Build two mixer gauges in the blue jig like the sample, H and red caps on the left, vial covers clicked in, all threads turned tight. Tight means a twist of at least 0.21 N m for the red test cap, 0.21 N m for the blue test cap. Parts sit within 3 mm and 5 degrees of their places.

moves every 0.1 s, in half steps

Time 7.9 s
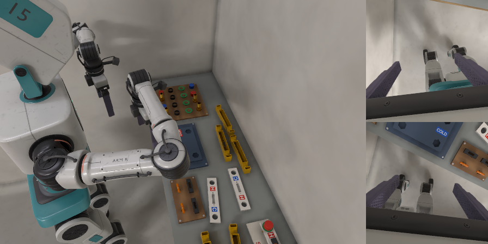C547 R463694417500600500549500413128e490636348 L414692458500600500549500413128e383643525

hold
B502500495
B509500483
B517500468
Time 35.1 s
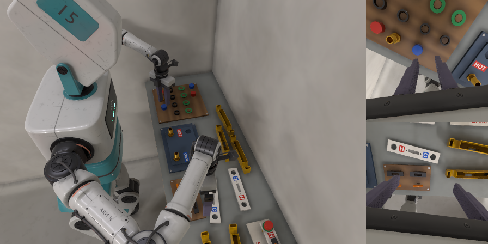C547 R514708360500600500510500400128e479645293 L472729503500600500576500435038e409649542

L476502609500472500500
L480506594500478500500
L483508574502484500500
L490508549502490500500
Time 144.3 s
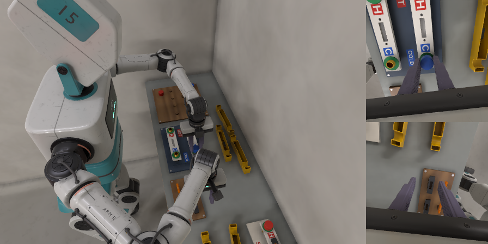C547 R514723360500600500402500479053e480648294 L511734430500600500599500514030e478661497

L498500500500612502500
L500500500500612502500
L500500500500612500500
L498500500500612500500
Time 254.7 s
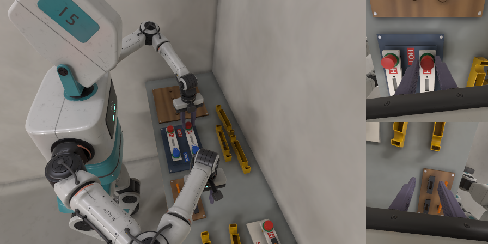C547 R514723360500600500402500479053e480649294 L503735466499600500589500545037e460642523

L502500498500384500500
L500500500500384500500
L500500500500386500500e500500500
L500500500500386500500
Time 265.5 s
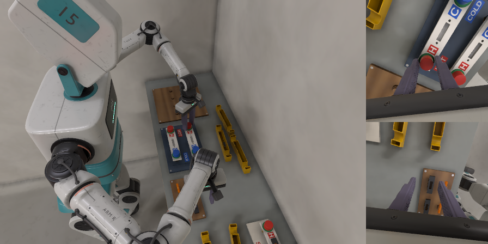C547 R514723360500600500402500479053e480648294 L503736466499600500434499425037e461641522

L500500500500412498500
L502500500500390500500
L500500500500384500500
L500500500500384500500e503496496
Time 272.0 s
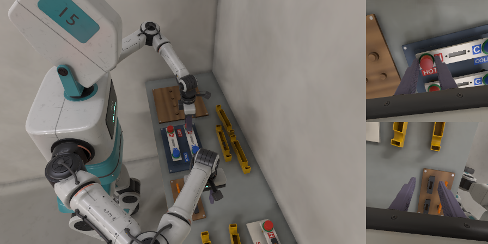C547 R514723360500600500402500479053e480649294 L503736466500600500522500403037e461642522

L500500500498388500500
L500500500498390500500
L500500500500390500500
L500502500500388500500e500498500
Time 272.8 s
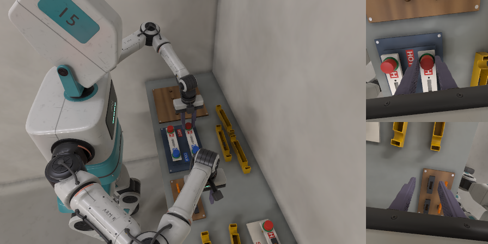C547 R514723360500600500402500479053e480649294 L503736466500600500594500535037e461643522

L500500500500388500500
L500500500500388500500
L500500502500388500500
L500500500500390500500e500496500
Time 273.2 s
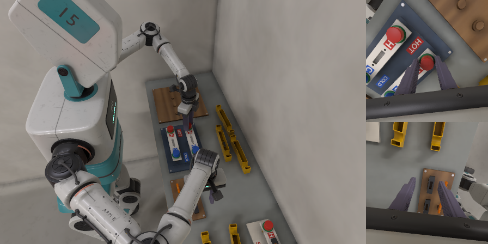C547 R514723360500600500402500479053e480649294 L503736466500600500534500594037e460643523

L500500500500390500500
L500500500500388500463
L500500500500388500500
L500500500500396500500
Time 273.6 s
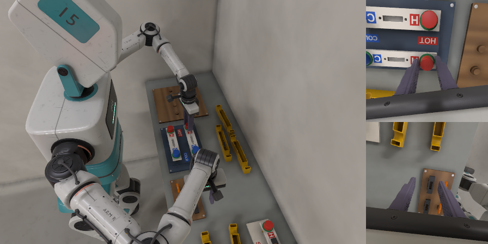C547 R514723360500600500402500479053e480649294 L503736466500600500451500587030e460643523

L500500500500436500500
hold
hold
L500500500500500500500
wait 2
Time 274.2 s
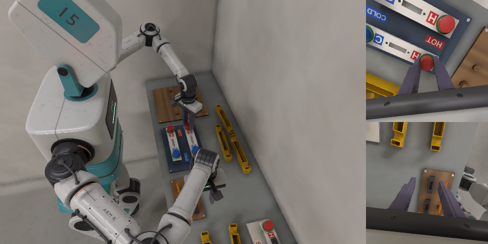C547 R514723360500600500402500479053e480649294 L503736466500600500429500570030e460644523

L500500500500548500500e505492495
L500500500500596500500
L500500500500612500500
L500500500500612500500
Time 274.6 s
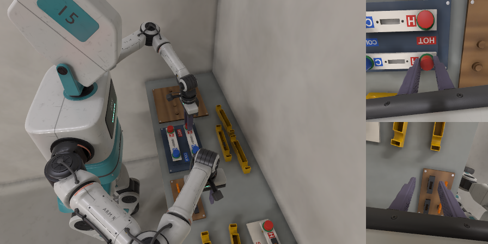C547 R514723360500600500402500479053e480648294 L503736466500600500479500598030e460643523

L500500500500612500500e503496496
L500500500500614500500
L500500500500614500500
L500500500500614500500
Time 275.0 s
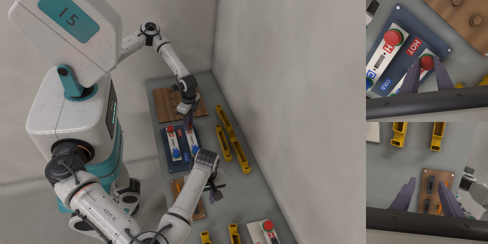C547 R514723360500600500402500479053e480649294 L503736466500600500552500585030e461643522

L500500500498614500500e498494502
L500500500498612500500
L500500500500612500500
L500500498500614500500
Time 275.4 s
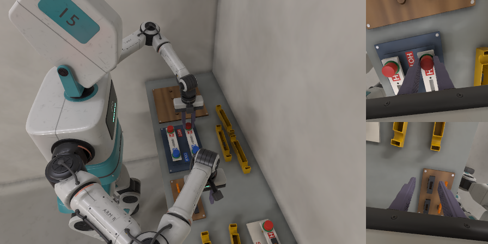C547 R514723360500600500402500479053e480649294 L503736466500600500600500505030e460642522

L500500498500614500500e502496498
L500500500500612500500
L498500500500612500500
L498500500500614500500e498496502
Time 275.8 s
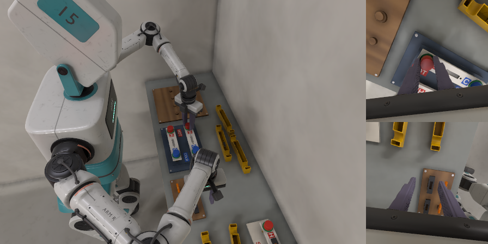C547 R514723360500600500402500479053e480648294 L503736466500600500569500427030e461642522

L498500500500614500500
L500500500500610502500
R500500500 L500500500500456500500
hold
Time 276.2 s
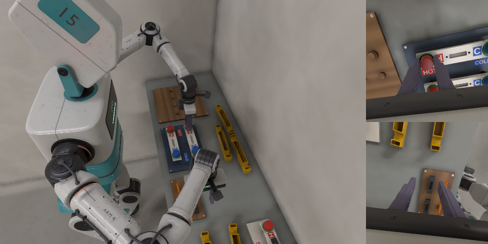C547 R514723360500600500402500479053e480649294 L503736466500600500527500404030e461642522

hold
hold
hold
L502500500500530500500
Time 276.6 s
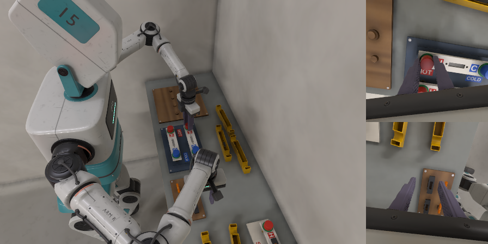C547 R514723360500600500402500479053e480649294 L503736466500600500550500413029e461642522

L502500500500558500500e500494500
L502500500500564500500
L500500500500560500500
L500500500500554500500
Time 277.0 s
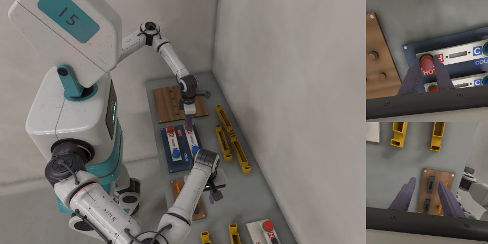C547 R514723360500600500402500479053e480649294 L503736466500600500509500400030e461642522

L500500500500548500500
L500500500500538500500
L500500500500526500511
L500500500500514500500
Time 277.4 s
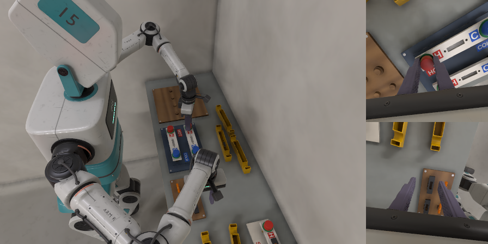C547 R514723360500600500402500479053e480649294 L503736466500600500481500402030e461642522

hold
hold
L500500500500502500500
hold
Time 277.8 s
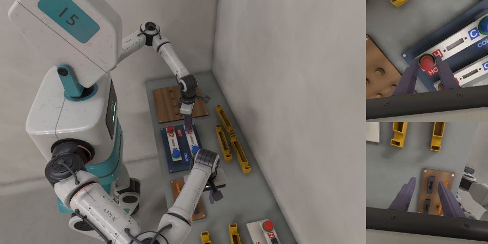C547 R514723360500600500402500479053e480649294 L503736466500600500479500402042e461642522

hold
R492504509500480500497 L500486500
R482508521500458500500 L500470500500500500538e496480501
R467514539500428500500 L498452502
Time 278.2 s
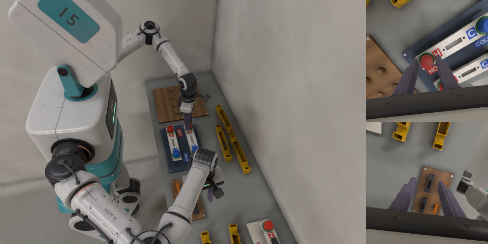C547 R513724362500600500407500463053e480649295 L503733466500600500479500402042e460640523

R452522555500404500500 L497442506500498500500
R437528571500392500500 L491454519500492500500
R430528579500390500500e537512557 L484472538500486500500
R437524573500394500500e535504557 L473488566500478500500
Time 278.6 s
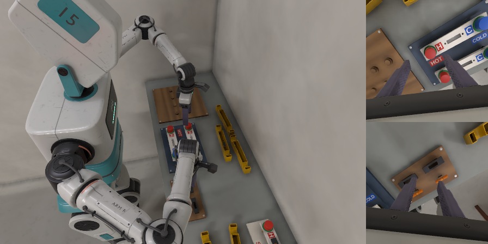C547 R499729377500600500461500408050e487652304 L501723471501600500484500401080e454636527

R450518558500402500500 L463496589500472500500
R465512539500426500500 L454500606500464500500
R478508523502454502500 L450500615502458502500
R490504511502478502500 L448500617502458502500
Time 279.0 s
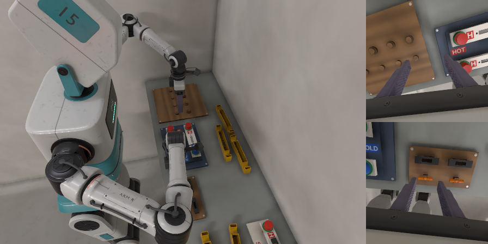C547 R491732386500600500518500402050e491653312 L491722493501600500511500401080e432640538

L451502611500462500500
R502500500500500500500 L459500597500470500500
L467500578502476502500
L479500551502484502500
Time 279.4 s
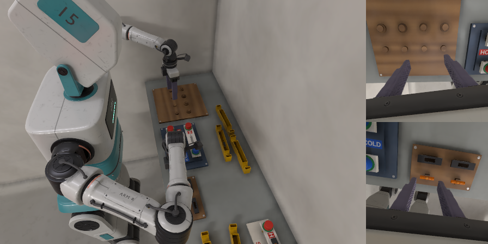C547 R491733387500600500521500402050e492653313 L482723515501600499535499406080e412646542

R500500500 L487500530502492500500
L494500513502496500500
hold
hold
